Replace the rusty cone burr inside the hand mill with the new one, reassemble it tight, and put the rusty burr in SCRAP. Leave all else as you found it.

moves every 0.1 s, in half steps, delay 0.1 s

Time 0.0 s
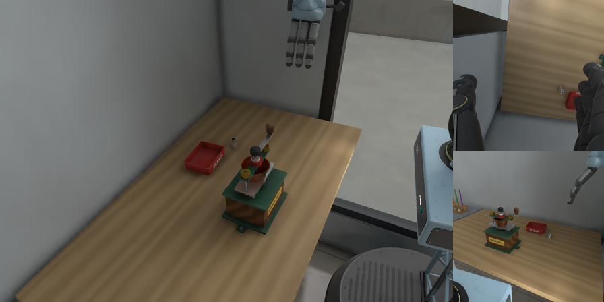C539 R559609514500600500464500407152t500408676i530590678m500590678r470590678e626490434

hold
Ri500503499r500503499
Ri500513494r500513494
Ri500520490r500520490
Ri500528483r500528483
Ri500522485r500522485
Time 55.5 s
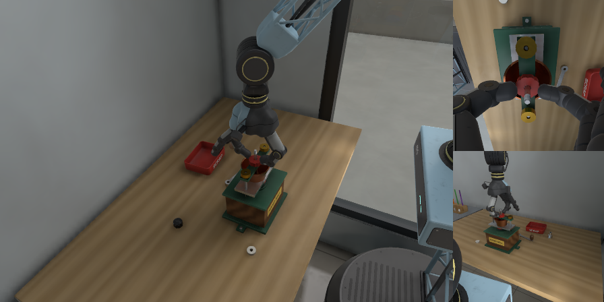C539 R512642417500600500408500539028t500472658i530608670m500523660r470611668e596494414

R501502499500402500500
R501502499500402500500t500509496i500495503m500487494r500499501
R501502499500402500500
R501502499499412499500t500510495i500495503m500485493r500498501
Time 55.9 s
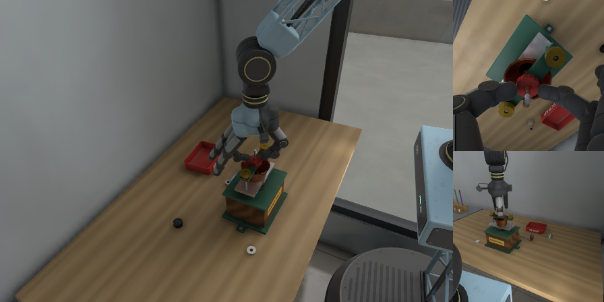C539 R512642417500600500404500472028t500472658i530603673m500523660r470612668e597495420

R501502499499444499500
Ri500495502m500484492r500497502
Rm500484493r500495503
Ri500496501r500494504
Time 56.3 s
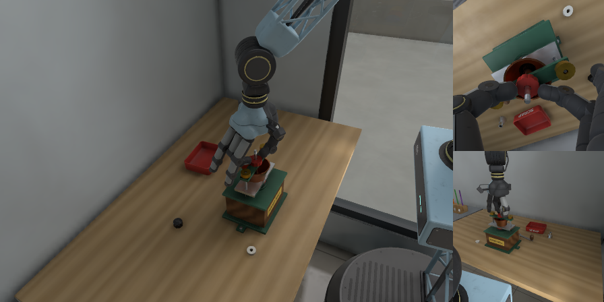C539 R512642417500600500414500449028t500472658i530597675m500523660r470608670e597495422

R500500500500500500500
hold
hold
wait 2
Rt500506497m500491496
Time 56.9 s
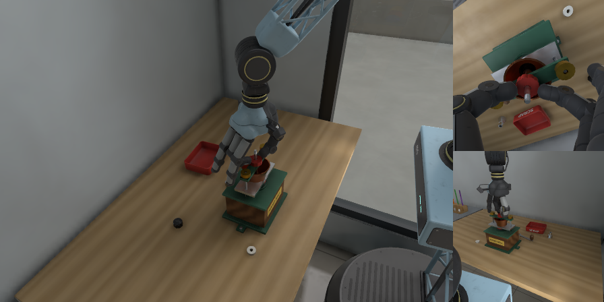C539 R512642417500600500414500449028t500472658i530595676m500523660r470604673e597495422

R501502499t500501500m500499500
Rt500499500m500501500
R501502499500508500500
R500502500500540500500t500498500m500502500
R500500500500574500500t500498500
R500500500500594500500t500495500i500502499m500506500r500501499
R500500500500598500500t500493500i500516492m500509500r500511493
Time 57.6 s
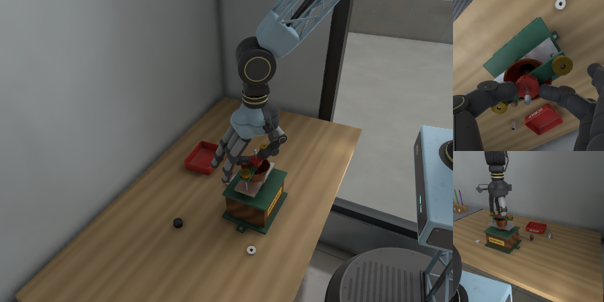C539 R512643417500600500402500480031t500471658i530595676m500525660r470604673e596494418

R500500500500598500500t500490504i500520489m500511503r500516489
R500500500500592500500t500489509m500511508r500515489
R500498500500560497500t500489513i500514490m500511513r500509492
R500498500499524496500t500490514i500511491m500511515r500505496
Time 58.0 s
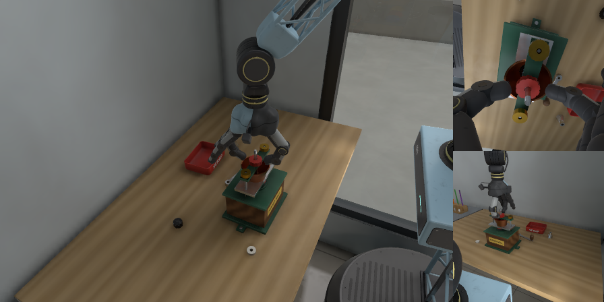C539 R512643417500600500410500544055t500460664i530614665m500538666r470618663e596494414

R499500501499504496500t500490510i500509493m500510510r500505496
R500500503497498497500t500490505m500510505
R500498500499498496500t500490501m500510501r500504496
R499498501497500494500t500489500m500511500
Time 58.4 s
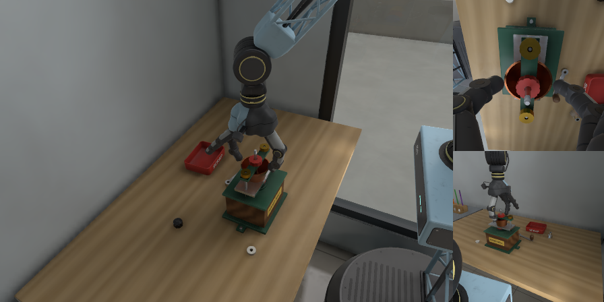C539 R512642417503600498412503548082t500447676i530625657m500552678r470623659e594495415

R499500501497500494500t500490500m500509500
hold
R501498501497500497500
R500498500499500496500
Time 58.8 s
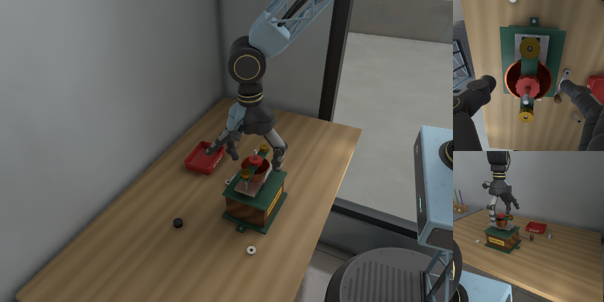C539 R512642417506600497412507548102t500436676i530625657m500562678r470624657e593495416

R499500501497500494500
R499500501497500494500
hold
R500498500499500496500
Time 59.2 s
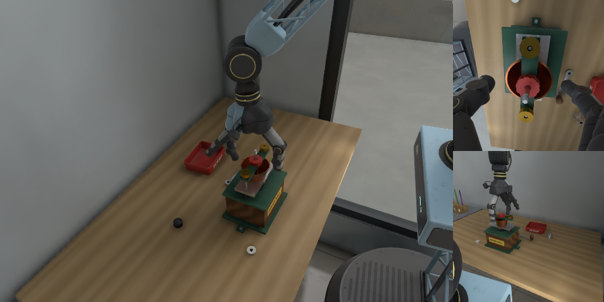C539 R511642418509599495413511548103t500435676i530625657m500562678r470624657e591496417

R501498499497500494500
R497500500
R486500506
R473500510499500499500
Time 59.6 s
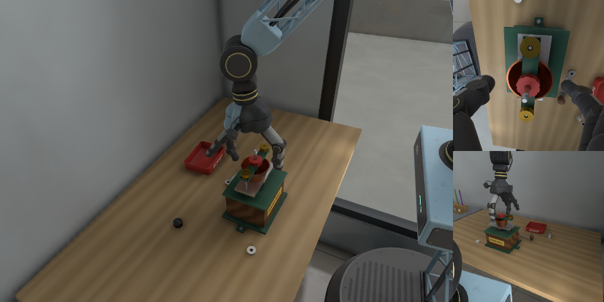C539 R511642418512599494413513548103t500435676i530625657m500562678r470624657e589497418

R463500515
R461500520
R476500530
R491500541
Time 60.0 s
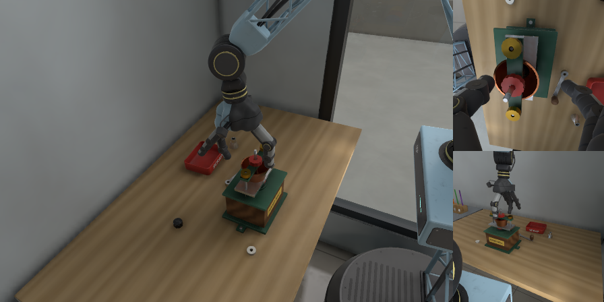C539 R504642421513599493413514548103t500435676i530625657m500562678r470624657e585500420

R493500550
R484498548
R469500537t500504500
R458500523t500506500
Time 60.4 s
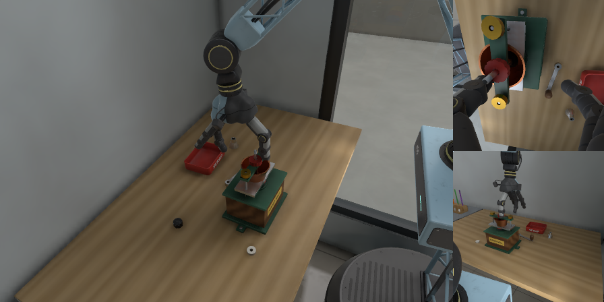C539 R502642430513599493413515547108t500431676i530625657m500562678r470624657e583502424

R453500502
R453500482t500506500
R463502464t500505500
R475504451
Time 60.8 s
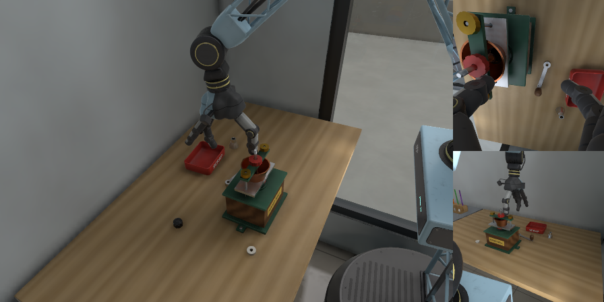C539 R494641431513599493413515546100t500438676i530625657m500562678r470624657e577505424

R494502449t500499500
R509500453t500497500
R525500457t500493500
R539500468t500491500
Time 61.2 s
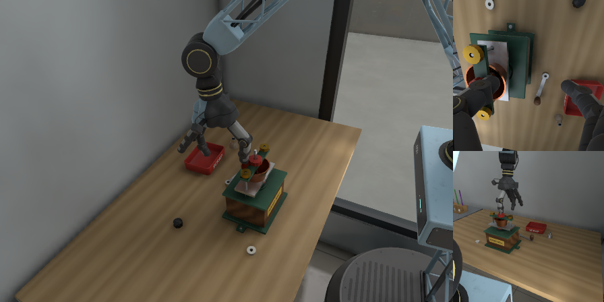C539 R492642421513599493413514547096t500443676i530625657m500562678r470624657e577504420

R549498490t500490500
R551500508t500490500
R543500528t500492499e530486512
R532500539500498500500
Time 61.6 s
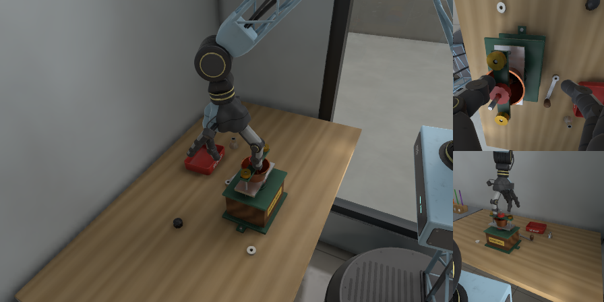C539 R501641419512599493413514548106t500433676i530625657m500562678r470624657e583501420

R515498545
R501500545t500501500
R482500541t500504501
R469500534t500505501
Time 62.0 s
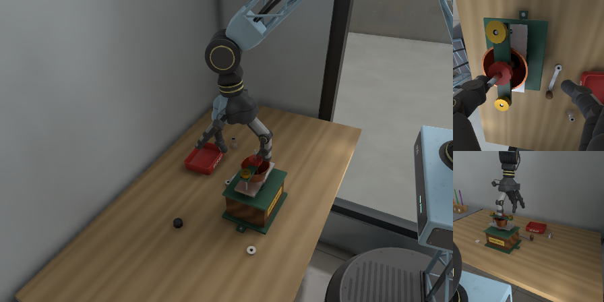C539 R503641428512599493413514547108t500431675i530625657m500562678r470624657e584501423

R458500517t500506501
R453502499t500506501
R456502479t500506501
R463500461t500506501
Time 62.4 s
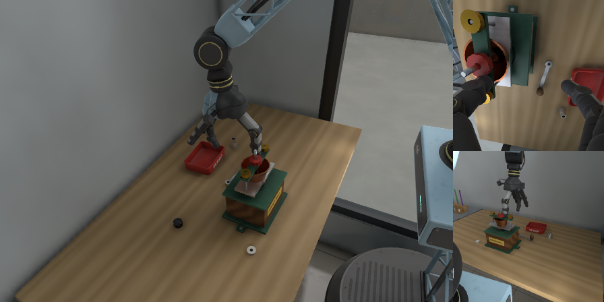C539 R496641432513599493412515546105t500433676i530625657m500562678r470624657e579505425

R478502445t500503500
R495502445
R514500452t500497499
R528500457t500493500
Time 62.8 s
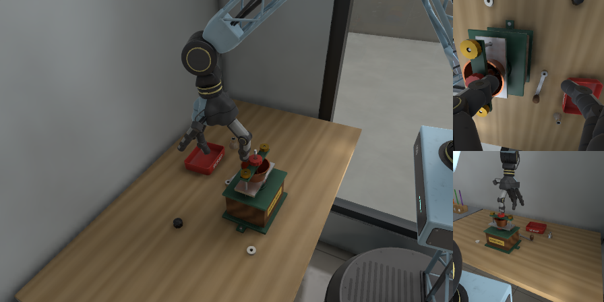C539 R492641423513599493413514547095t500443676i530625657m500562678r470624657e577505422

R544500473t500491500
R551500491t500490499
R550500512t500490499
R540500528t500492499
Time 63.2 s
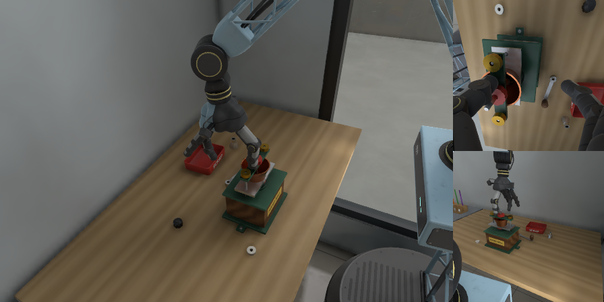C539 R499641418512599493413514548103t500436676i530625657m500562678r470624657e583501419

R524500524
Rt500499500
Rt500502500
Rt500504501
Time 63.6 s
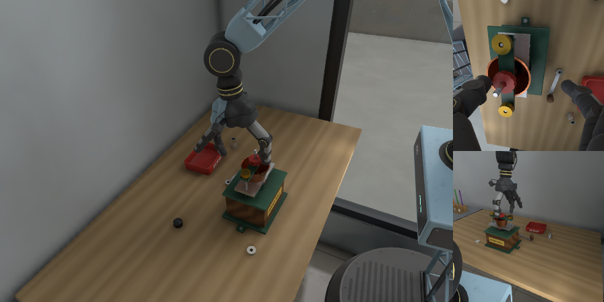C539 R503641422512599493413514547108t500431675i530625657m500562678r470624657e585500420

hold
R502500510
R503500528t500503500
R499500544
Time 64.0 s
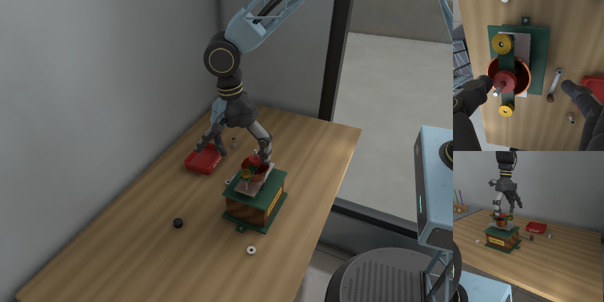C539 R504641424512599493413514547107t500432676i530625657m500562678r470624657e585500421

R486500548t500505500
R472500537
R458500523t500507501
R453500505
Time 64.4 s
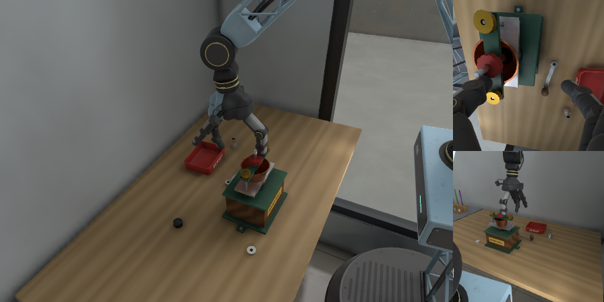C539 R500641431513599493413514547107t500432675i530625657m500562678r470624657e582502424

R452502484t500507501
R460502464t500506500
R474504449
R494502449
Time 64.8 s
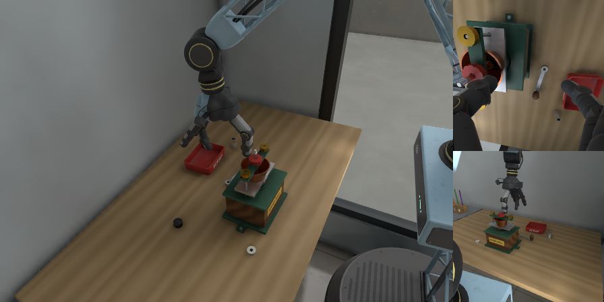C539 R491641426513599493413515547097t500442676i530625657m500562678r470624657e577505423

R511500455t500497500
R526500459t500494500
R542500471t500491500
R549498492t500491500
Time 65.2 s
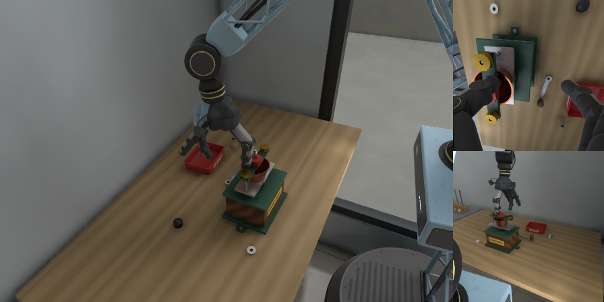C539 R495641419512599493413514547097t500442676i530625657m500562678r470624657e579503419

R550498512t500490500
R541500532t500493499
R529500542t500496499
R519500541
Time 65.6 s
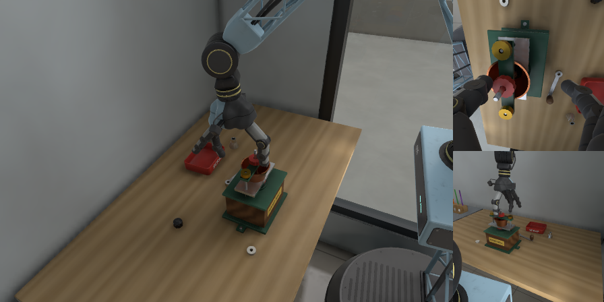C539 R503641423512599493413514548108t500431675i530624657m500562678r470624657e585500420

R519500529t500501500
R524500504t500502501
R525498474t500503501
R526498456
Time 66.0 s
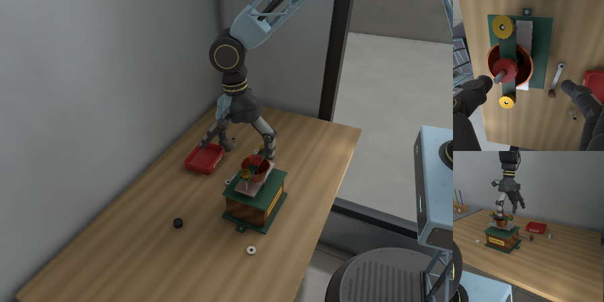C539 R508641423512599493413514547106t500433676i530624657m500562678r470624657e588499420

R526500453t500502500
R521500467
R510500484t500501500
hold
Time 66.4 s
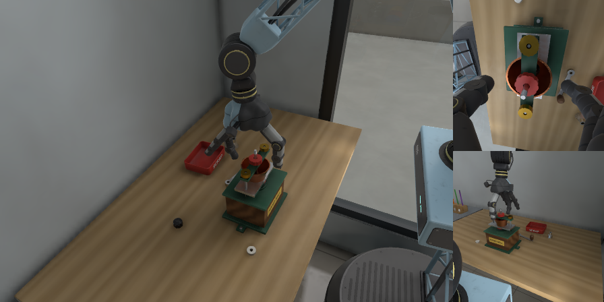C539 R511641417512599493413514547104t500435676i530624657m500562678r470624657e591497417

hold
hold
R501500499501500504500t500502500m500499500
R501500499504500507500t500505500m500496500
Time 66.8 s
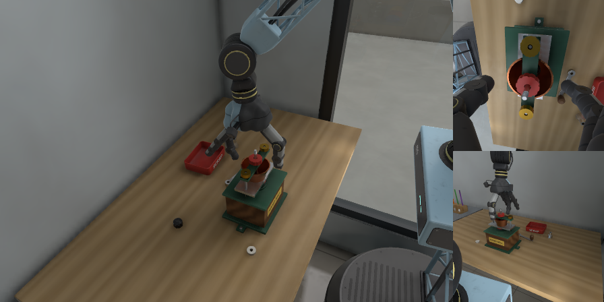C539 R511641418511599494413513547104t500435676i530624657m500562678r470624657e591497417

R501500499506500508500
R500502500506500508500t500504500m500496500
R501502501503500508500t500503500m500495500
R503500500504500510500
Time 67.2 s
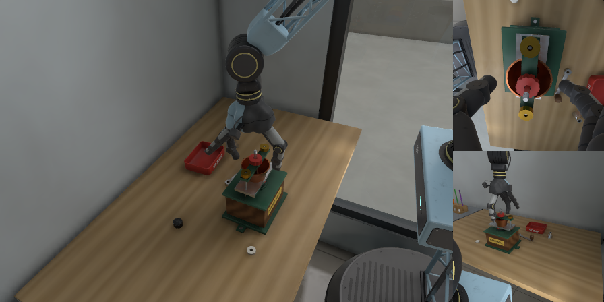C539 R512641418506600497412506548095t500439676i530624657m500557678r470624657e594495415

R501500499504500510500t500503500m500495500
R501502499504500507500t500503500m500495500
R500502500503500506500t500503500m500495500
Rt500503500m500495500
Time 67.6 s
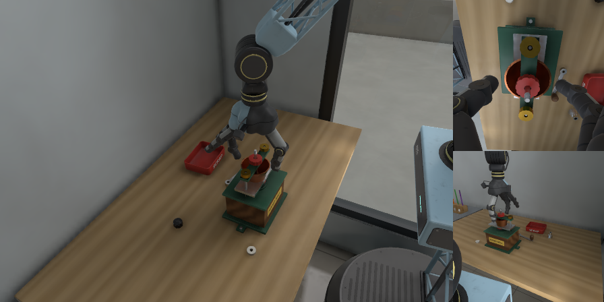C539 R512642418500600500412500548086t500442676i530624657m500552678r470624657e596494413

Rt500503500m500495500
Rt500504500m500495498
Rt500505500m500495496
Rt500505500m500495493
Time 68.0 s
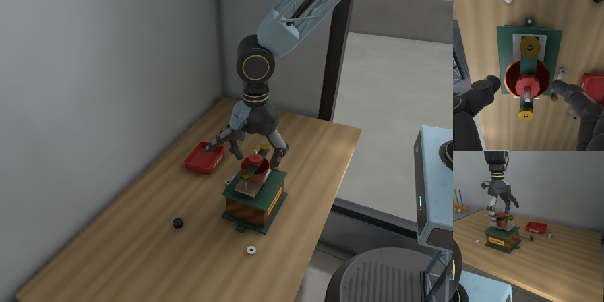C539 R512642418500600500412500548074t500446676i530624657m500544675r470624657e596494413

Rt500505500m500495493
Rt500505499m500496492
Rt500505497m500496492
Rt500505495m500496492
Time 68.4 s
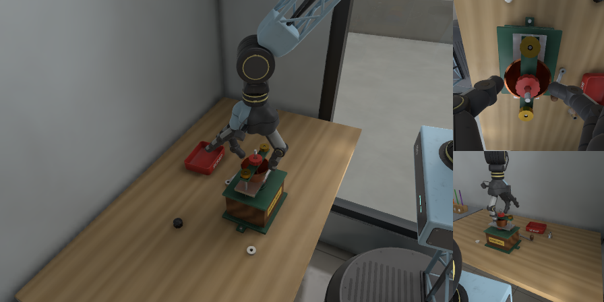C539 R512642417500600500412500548064t500451675i530624657m500538667r470624657e596494413

Rt500505493m500496494
Rt500505493m500495496
Rt500505492m500495498
R500500500500506500500t500504492
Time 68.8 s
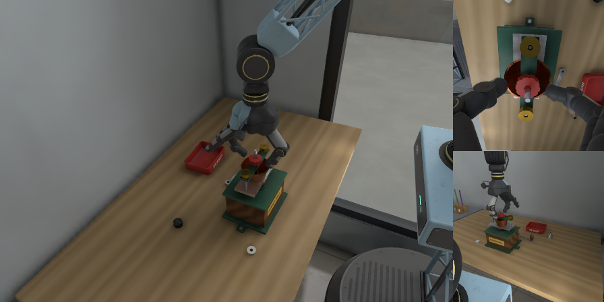C539 R512642418500600500412500548051t500459667i530624657m500533660r470624657e596494413

R500500500500536500500t500503493m500495500
R500500500500570500500t500503494m500495500
R500498500500592500500t500503497m500495500
R501498501500596500500t500503499m500495500
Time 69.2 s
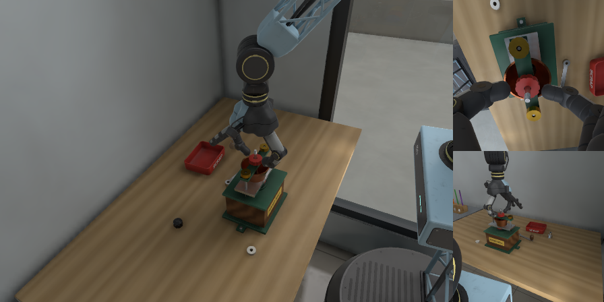C539 R512642418500600500438500579040t500463658i530625657m500527660r470624657e596494410

R501500501500596500500t500504500m500495500
R503500500500594500500m500495500e497500489
R501500499500566500500t500503500m500495500
R501500501500530500500t500505500m500499500
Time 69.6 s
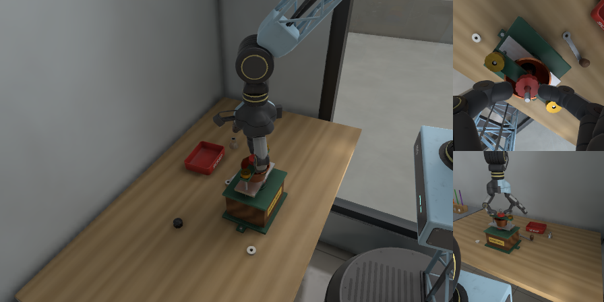C539 R512641418500600500494500600033t500467658i530624657m500523660r470624657e596493408

R501502499t500506500
R501502499500498500500t500506500m500501500
Rt500505500
R500502500500496500500t500505500
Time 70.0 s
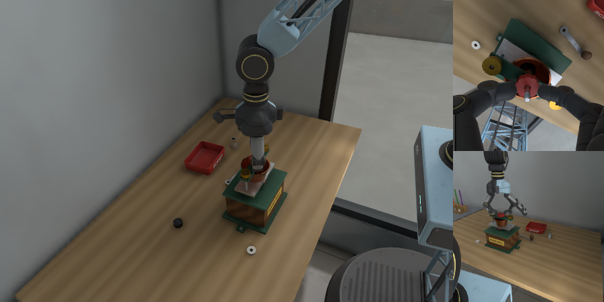C539 R512641418500600500497500600028t500472658i530624657m500524660r470624657e596493408

Rt500501499m500496499r500499501
Rt500503498i500496503m500491497r500494505
R499502501500474500500t500505497i500492506m500487495r500493506
R500502500500438500500t500506497i500493506m500488495r500492506
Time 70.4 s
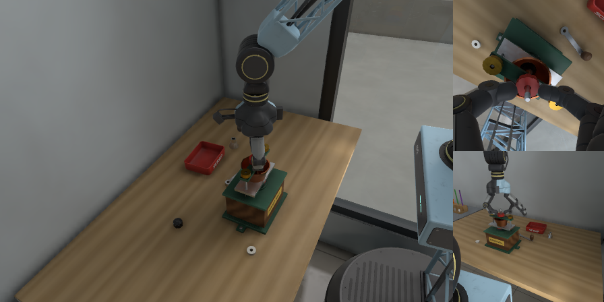C539 R512641418500600500490500600028t500472658i530620661m500523660r470620661e596493408

R499500499500412500500t500507497i500492506r500492506
R499500499500404500500i500492506r500492506
R499502499500404500500i500492506m500488495r500492505
R499502499500404500500i500492505r500492505
